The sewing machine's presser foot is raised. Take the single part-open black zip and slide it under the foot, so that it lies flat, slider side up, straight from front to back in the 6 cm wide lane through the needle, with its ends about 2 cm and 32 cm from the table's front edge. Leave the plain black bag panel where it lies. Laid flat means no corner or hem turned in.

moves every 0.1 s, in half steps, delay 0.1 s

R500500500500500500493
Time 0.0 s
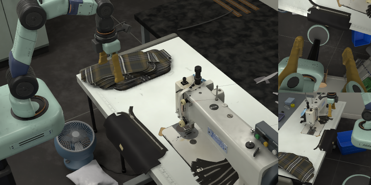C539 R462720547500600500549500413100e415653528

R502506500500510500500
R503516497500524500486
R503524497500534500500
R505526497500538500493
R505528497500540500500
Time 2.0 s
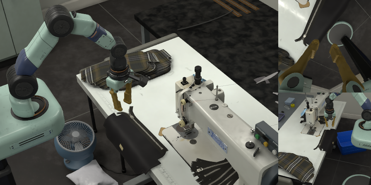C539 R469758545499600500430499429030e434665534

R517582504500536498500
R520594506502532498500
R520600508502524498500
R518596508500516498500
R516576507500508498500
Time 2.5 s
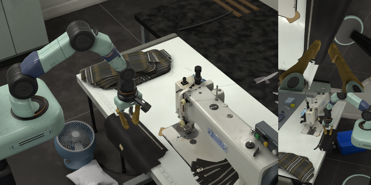C539 R474783547499600499414499449022e446682538

R512552506
R507536505502500498500
R507532505
R510524506
R514510507
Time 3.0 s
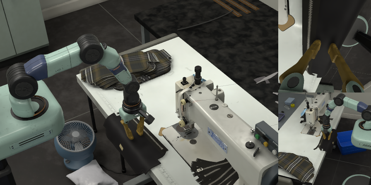C539 R476794548500600500413500451022e450692539

R516502509
R521502512
R517492512
R507476515
R498466527
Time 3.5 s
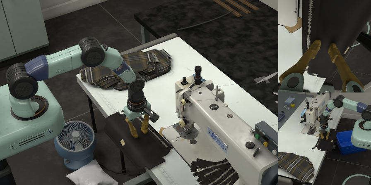C539 R480791551500600500413500451022e449693540

R491464543500500500495
R487470560
R487478577
R486486581
R486492575
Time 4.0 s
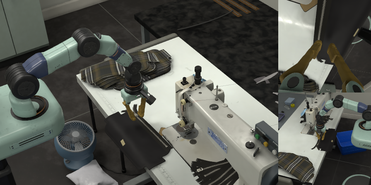C539 R477784568500600499413500451017e444691549

R490498554
R495500524
R499500504
hold
hold
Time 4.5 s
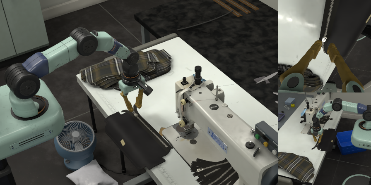C539 R476784575500600500413500451017e443693552

R504522499500498500500
R508544498
R505544497
R502532500
R500522500
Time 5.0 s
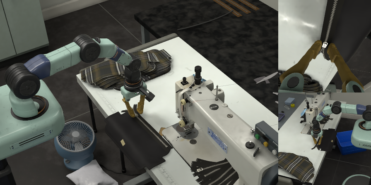C539 R477792574500600499414499450017e444701552

R500516500
hold
R500506500
R502508500500500500492
hold
hold
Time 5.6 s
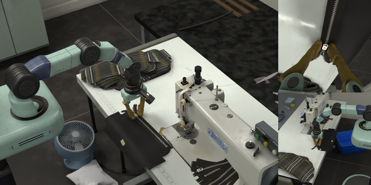C539 R477793574500600500414500450017e444703552

hold
R500506500
hold
hold
hold
R505484495500490500500
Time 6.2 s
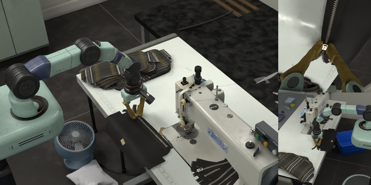C539 R477794574500600500414500450011e444703552

R512462491500482500500
R516448490500476500500
R516442490500472500500
R515440493498466500500
R515442494498464498500
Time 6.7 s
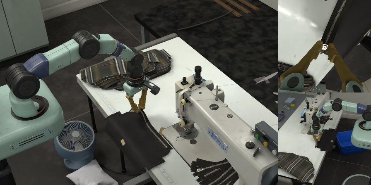C539 R481780572500600500428500431011e444693550

R516446498497464497500
R516448498495464495500
R516452498495462495500
R515454501495462495500
R516456500496464493500
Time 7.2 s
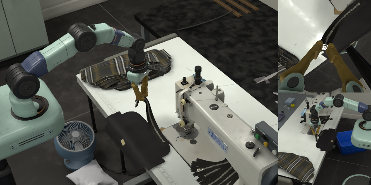C539 R485767572505600497455500411011e443686549

R518458500496464491500
R518460500496464491500
R520460499498464492500
R522462499498466490500
R525464500499466488500
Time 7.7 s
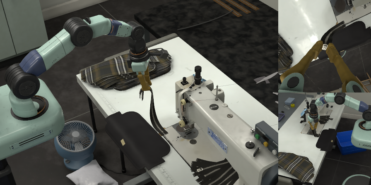C539 R490756572515599498487500401011e441681548

R527466500499464488500
R529466500499466486500
R533468501500466484500
R533472501502466483500
R537474500504468483500
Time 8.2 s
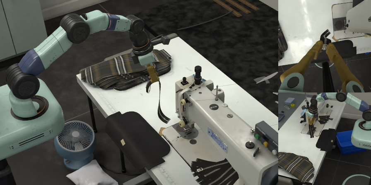C539 R498747572527596505519500402011e440676545

R543476500504470483500
R553478500506470480500
R562480500510470479500
R564484500510476479500
R559490499508482482500
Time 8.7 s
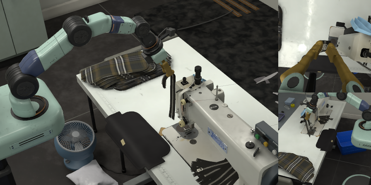C539 R512742572540589520544500410011e443678540

R537496500506490488500
R513498501503496493500
hold
hold
hold
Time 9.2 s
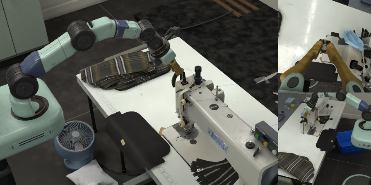C539 R517741572544587524549499413011e444680539

hold
hold
hold
hold
hold
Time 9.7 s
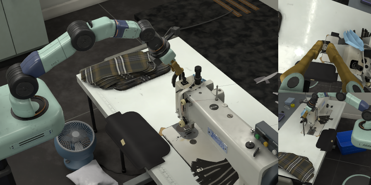C539 R517741572544587524549499413011e444680540

hold
hold
hold
R481520490499500504500
R460540478496500511500
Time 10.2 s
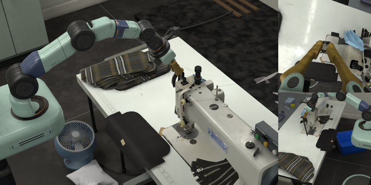C539 R515743571543587524549500413011e444679539

R445554467491498516500
R437558457490498519500
R431562448488496519500
R431560440486494522500
R444554427488492519500
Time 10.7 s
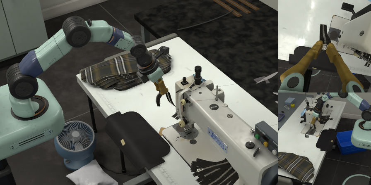C539 R499758560528595517551500414011e442674536

R459546413489492517500
R469542402489490515500
R475542401489490515500
R475548407488490517500
R471556416486488518500
